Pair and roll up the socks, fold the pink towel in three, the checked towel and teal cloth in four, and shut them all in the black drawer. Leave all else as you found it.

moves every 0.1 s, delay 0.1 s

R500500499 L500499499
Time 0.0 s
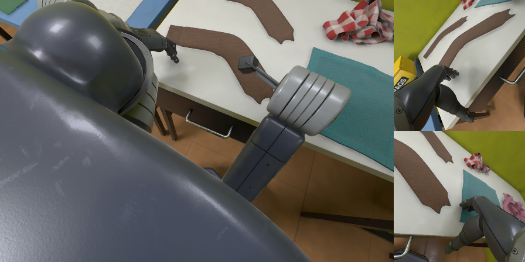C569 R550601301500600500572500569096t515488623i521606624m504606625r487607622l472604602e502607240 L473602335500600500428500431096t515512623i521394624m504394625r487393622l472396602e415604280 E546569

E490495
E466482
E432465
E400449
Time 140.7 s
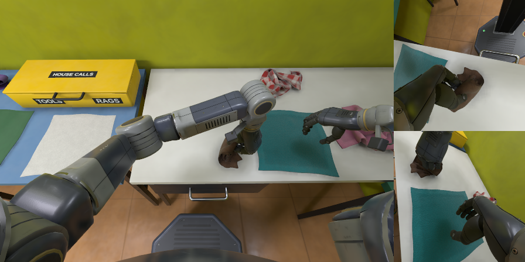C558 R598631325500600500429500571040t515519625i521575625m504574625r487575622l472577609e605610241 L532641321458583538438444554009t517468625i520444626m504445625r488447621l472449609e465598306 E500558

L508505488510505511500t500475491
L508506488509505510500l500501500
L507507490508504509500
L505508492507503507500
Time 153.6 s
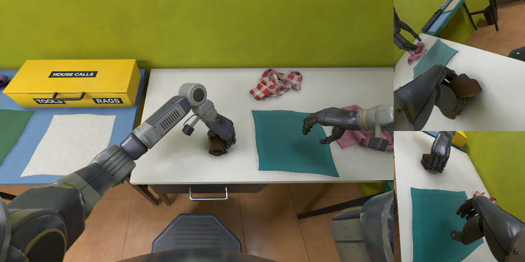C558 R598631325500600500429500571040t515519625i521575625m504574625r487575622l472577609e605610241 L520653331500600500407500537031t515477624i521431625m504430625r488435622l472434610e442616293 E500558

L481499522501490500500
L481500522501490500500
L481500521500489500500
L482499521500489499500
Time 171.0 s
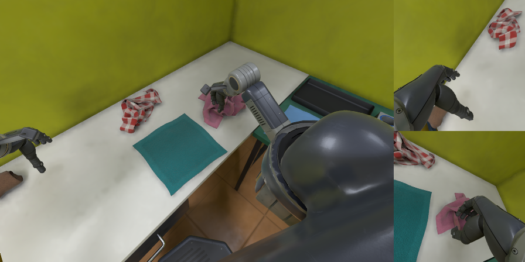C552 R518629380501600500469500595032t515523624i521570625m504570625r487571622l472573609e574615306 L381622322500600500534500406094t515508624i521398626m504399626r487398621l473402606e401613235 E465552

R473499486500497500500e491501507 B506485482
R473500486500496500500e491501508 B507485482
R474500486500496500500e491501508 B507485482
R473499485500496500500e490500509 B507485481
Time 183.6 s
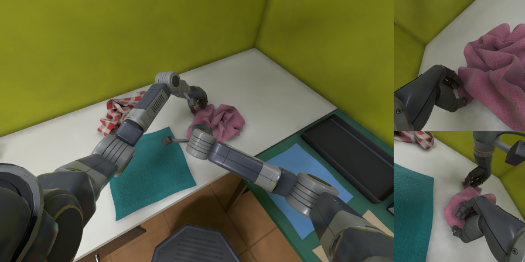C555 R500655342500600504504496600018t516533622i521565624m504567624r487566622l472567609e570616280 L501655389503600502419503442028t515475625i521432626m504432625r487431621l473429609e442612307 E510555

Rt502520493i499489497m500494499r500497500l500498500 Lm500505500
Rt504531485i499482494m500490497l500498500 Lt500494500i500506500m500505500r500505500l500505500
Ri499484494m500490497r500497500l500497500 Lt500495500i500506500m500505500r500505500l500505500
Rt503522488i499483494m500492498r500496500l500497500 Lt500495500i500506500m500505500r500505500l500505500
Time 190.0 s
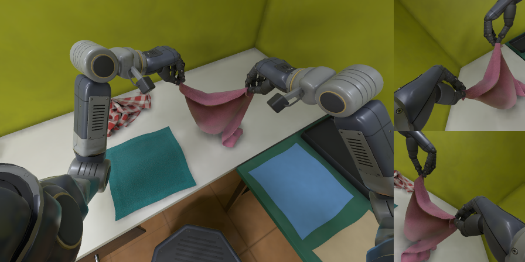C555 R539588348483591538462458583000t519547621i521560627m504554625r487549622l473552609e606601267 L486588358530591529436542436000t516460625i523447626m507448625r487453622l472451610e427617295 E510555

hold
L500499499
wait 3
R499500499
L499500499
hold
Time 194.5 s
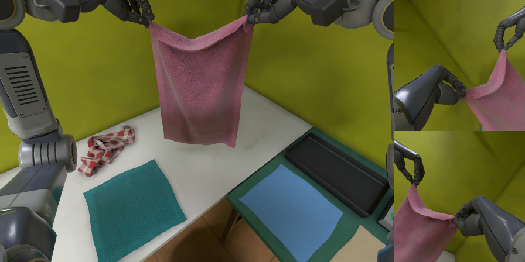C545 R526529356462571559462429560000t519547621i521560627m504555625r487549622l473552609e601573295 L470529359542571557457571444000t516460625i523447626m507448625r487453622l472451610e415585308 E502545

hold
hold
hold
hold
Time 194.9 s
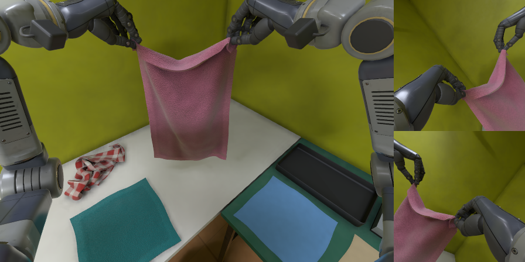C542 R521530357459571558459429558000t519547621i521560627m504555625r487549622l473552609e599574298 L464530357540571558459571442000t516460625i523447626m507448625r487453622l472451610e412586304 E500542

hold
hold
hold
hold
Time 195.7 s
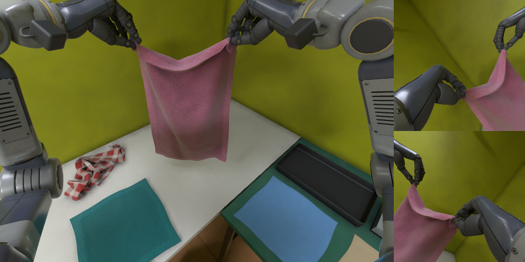C542 R521530357459571558459429558000t519547621i521560627m504555625r487549622l473552609e599574298 L464530357540571558459571442000t516460625i523447626m507448625r487453622l472451610e412586304 E500542

hold
hold
hold
hold
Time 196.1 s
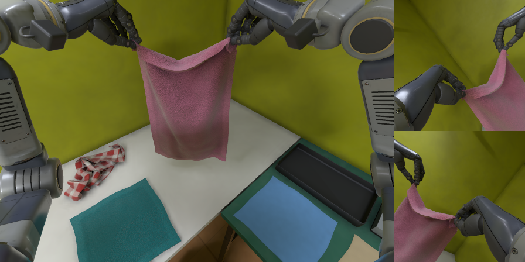C542 R521530357459571558459429558000t519547621i521560627m504555625r487549622l473552609e599574298 L464530357540571558459571442000t516460625i523447626m507448625r487453622l472451610e412586304 E500542

hold
hold
B499501502
B496506509
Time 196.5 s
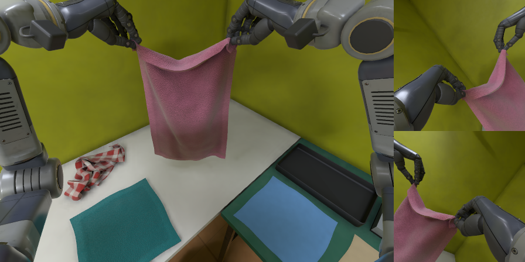C542 R521530357459571558459429558000t519547621i521560627m504555625r487549622l473552609e599574298 L464530357540571558459571442000t516460625i523447626m507448625r487453622l472451610e412586304 E500542

L499499498 B491515521
L496498497500501499500 B486524534
B481531545
B476538555
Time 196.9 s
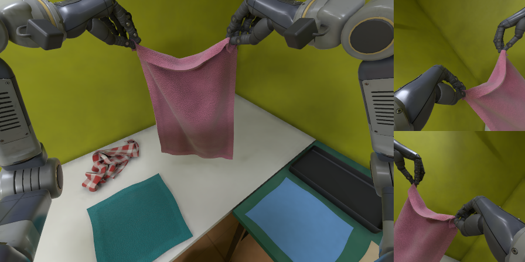C542 R520530356459571558459429558000t519547621i521560627m504555625r487549622l473552609e597574298 L464530357541571558459571442000t516460625i523447626m507448625r487453622l472451610e410586303 E500542

L497500497 B472543563
B469547569
B467549573
B466550575
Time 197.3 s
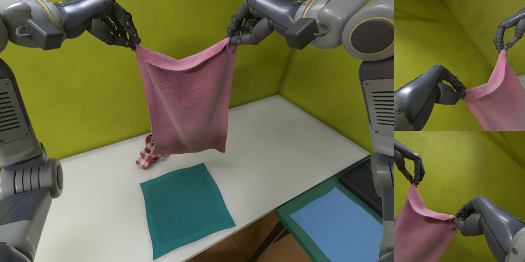C542 R521530356459571558459429558000t519547621i521560627m504554625r487549622l473552609e599574298 L464530357541571558459571442000t516460625i523447626m508448625r487453622l472451610e412586303 E500542

Rl500499500 B466550576
B467549574
B469547570
B472543563
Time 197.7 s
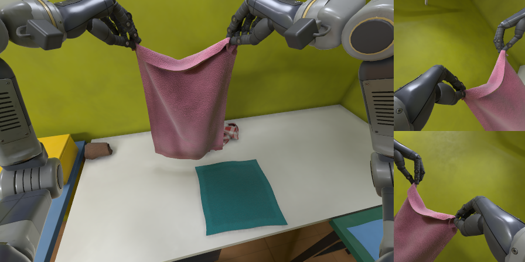C542 R521530356460571558459430558000t519547621i521560627m504554625r487549622l473551609e604574297 L464530357541571558459571442000t516460625i522448626m508448625r487453622l472451610e418586308 E500542

B475537555
R504500499 B480531546
L505499499500499501500 B485524535
Le497498499 B491515522
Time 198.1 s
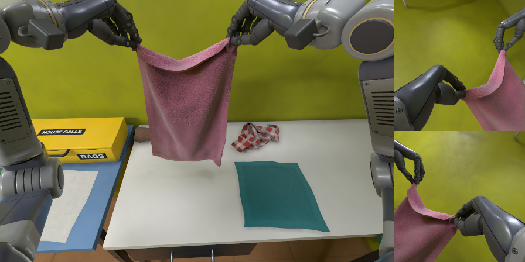C542 R521530357460571558459429558000t520547621i521560627m504554625r487549622l473551609e600574299 L465530357541571558460571442000t516460625i522448626m508448626r487453622l472451610e413586305 E500542

B496507510
hold
L504499500
hold
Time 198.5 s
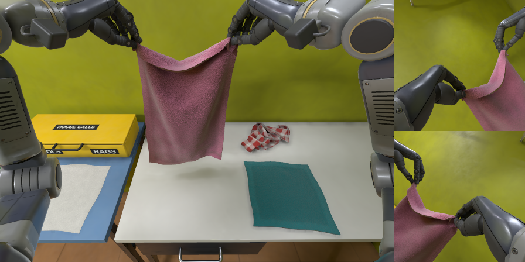C542 R521530357459571558460429558000t520547621i521560627m504554625r487549622l473551609e599574298 L465530357540571558459570442000t516460625i522448626m508448626r487453622l472451610e411586304 E500542

hold
hold
hold
hold
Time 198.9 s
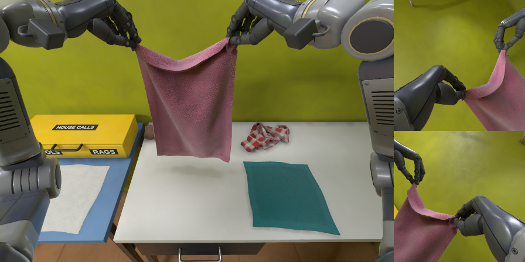C542 R521530357459571558459429558000t520547621i521560627m504554625r487549622l473551609e599574299 L464530357540571558460571442000t516460625i522448626m508448626r487453622l472451610e411586304 E500542

hold
hold
hold
hold
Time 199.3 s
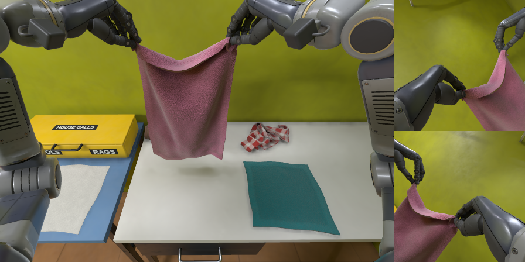C542 R521530357459571558459429558000t520547621i521560627m504554625r487549622l473551609e599574298 L464530357540571558459571442000t516460625i522448626m508448626r487453622l472451610e411586304 E500542

R501499504 L500499504
R503500511 L502500511
R505502519 L504501519
R506502525 L504502524
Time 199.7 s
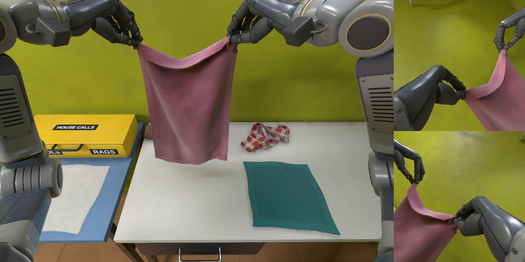C542 R522530360460571558459430558000t520547621i521560627m504554625r487549622l473551609e598574299 L465530361540571558459571442000t516460625i522448626m508448626r487453622l472451610e412586304 E500542

R506503527 L504503526
R506504527 L503505526
R505505525 L502505525
R504506524e495502503 L501506525
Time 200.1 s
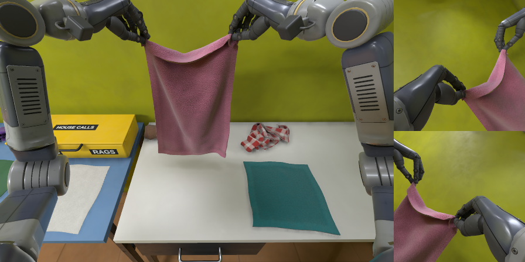C542 R525533374459571557459430558000t520547621i521560627m504554625r487549622l473551609e595576301 L466533374540571558459570442000t516460625i522448626m508448626r487453622l472451610e416586306 E500542

R503507524e495502503 L501507524
R502507525e492502505 L501508524
R501509526e490503506 L500509526
R500512528e490502506 L499511527
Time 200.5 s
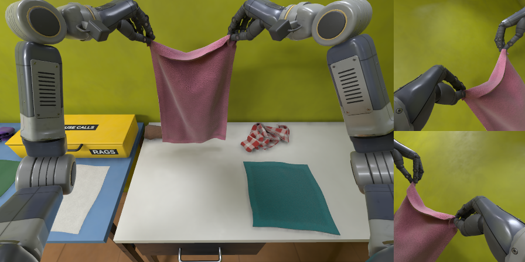C542 R526536384459571558459430558000t520547621i521560627m504554625r487549622l473551609e593577302 L467536384540571558459570442000t516460625i522448626m508448626r487453622l472451610e418586307 E500542

R500515526e490505505 L499515526
R501517521 L499517522
R500518512 L500519512500500500500
R500519502499500499500 L500520501499500501500
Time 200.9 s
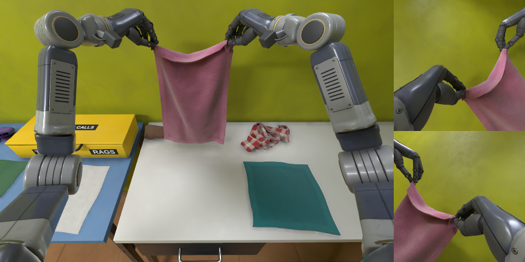C542 R526543395459571557459430558000t520547621i521560627m504554625r487549622l473551609e589578304 L467543395540571558459570442000t516460625i522448626m508448626r487453622l472451610e421587308 E500542

R500522491498500498500 L500521490498500501500
R500523483498501498500 L500522483498500502500
R500521480497501498500 L500521480497500502500
R499518478497500498500 L500519479497500502500
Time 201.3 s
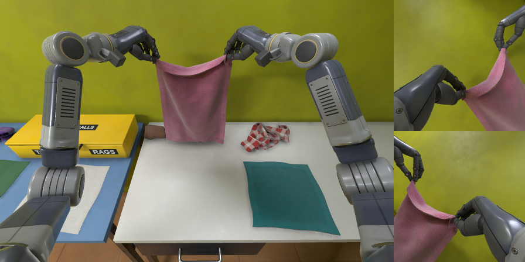C542 R526553391462574556458432560000t520547621i521560627m504554625r487549622l473551609e590585301 L467553391539574556457568440000t516460625i522448626m508448626r487453622l472451610e421594305 E500542

R500515477497499498500 L500516477497500502500
R500514475497499498500e509510489 L501513475497500502500
R500512474497500498500e510508489 L500512474497500502500
R500511472497500498500e508509489 L500511473497500502500
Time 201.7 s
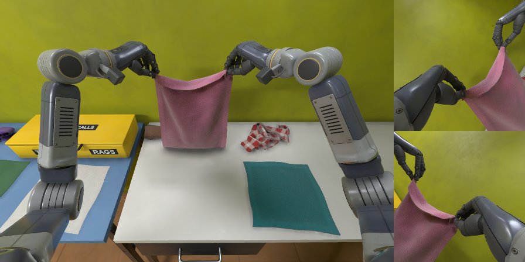C542 R526560381463577552456436563000t520547621i521560627m504554625r487549622l473551609e593591297 L467560381536577552456564437000t516460625i522448626m508448626r487453622l472451610e419601300 E500542

R500511472497500498500e507509489 L500511472497500502500
R499512473497500498500 L500512473497500502500e494511489
R499513474497499498500 L501513474497501502500e494511489
R500513475497499498500 L500513475497501502500
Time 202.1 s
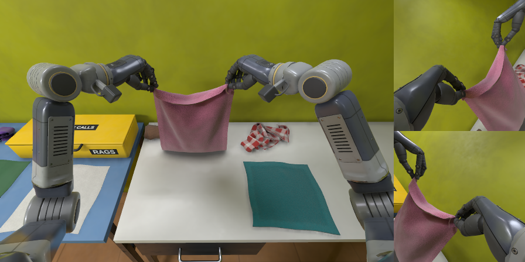C542 R526566368466580549454440566000t520547621i521560627m504554625r487549622l473551609e597596291 L467566368534580549454559434000t516460625i522448626m508448626r487453622l472451610e416608294 E500542

R500514476496499497500 L500514476496501503500
R500515477496499496500 L500515477496501503500
R500515477496499496500 L501515477495501503500
R499516477495499497500 L500515477495501503500
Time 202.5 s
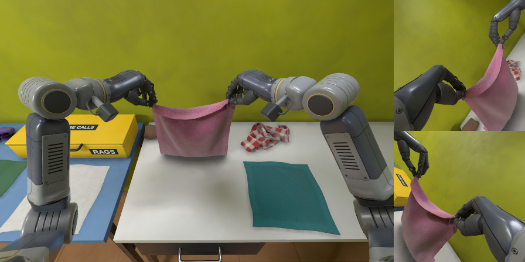C542 R526572359469584545451445568000t520547621i521560627m504554625r487549622l473551609e599599287 L467572359532584544451555432000t516460625i522448626m508448626r487453622l472451610e416611291 E500542

R499516477495499497500 L500516477496501503500
R499516478495499497500 L501517478496501503500
R500516478496499496500e505504490 L501516478495501504500
R500517478496499496500 L500516478495501504500
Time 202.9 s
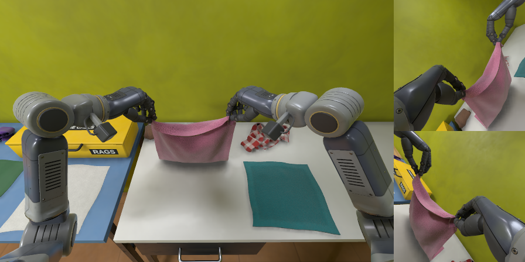C542 R526581349473589538447454571000t520547621i521560627m504553625r487549622l473551609e601603282 L467581349527589538447546429000t516460625i522447626m508448626r487453622l472451610e416616285 E500542

R500517478496499497500 L500517478496501503500
R499517478495499497500 L500518478496500503500
R499517478495499497500 L500518479495500504500
R499518479496499496500 L501518479495501504500
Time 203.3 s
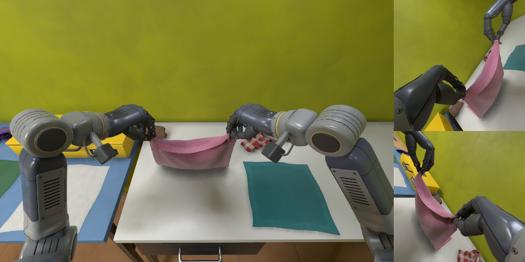C542 R526588340476592532445460573000t520547621i521560627m504553625r487549622l473551609e601606278 L467588340524592533445540427000t516460625i522447626m508448626r487453622l472451610e416620281 E500542

R500519479496499496500 L501519479495501503500
R500519479495499497500 L500519479496501503500
R500519479495499497500e501507488 L500519479496501503500
R499519480496499497500e501507488 L500519480496501503500
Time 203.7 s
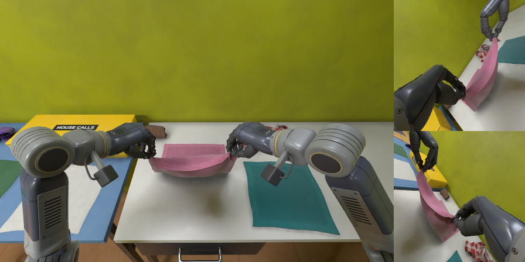C542 R526598330481595525442468575000t520547621i521560627m504553624r487549622l473551609e601611271 L467598330519595525442532425000t516460625i522447626m508448626r487453622l472451610e419626273 E500542

R500520480496499496500 L501519480495501503500
R500521480495499496500 L501520480495501504500
R499521480495499497500 L500521481496501504500
R499521481496499497500 L500521481496501503500
